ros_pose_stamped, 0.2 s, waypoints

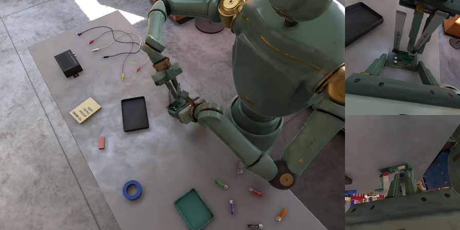R 441 -154 888, -4 69 -72, -100 -6 0, 12. L 460 -115 866, 5 -76 -65, -100 -6 0, 79. Camera 749 278 1614, -28 -43 -86, -82 57 -2
right_pose: {position: {x: 0.4411, y: -0.1539, z: 0.8876}, orientation: {x: -0.676, y: 0.635, z: 0.272, w: 0.258}}
right_gripper: {position: 0.0124}
left_pose: {position: {x: 0.4599, y: -0.1153, z: 0.8657}, orientation: {x: 0.662, y: -0.620, z: 0.305, w: 0.289}}
left_gripper: {position: 0.0791}

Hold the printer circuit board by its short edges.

right_pose: {position: {x: 0.4404, y: -0.1531, z: 0.8833}, orientation: {x: -0.675, y: 0.641, z: 0.267, w: 0.251}}
right_gripper: {position: 0.0080}
left_pose: {position: {x: 0.4587, y: -0.1165, z: 0.8639}, orientation: {x: 0.662, y: -0.620, z: 0.303, w: 0.292}}
left_gripper: {position: 0.0732}
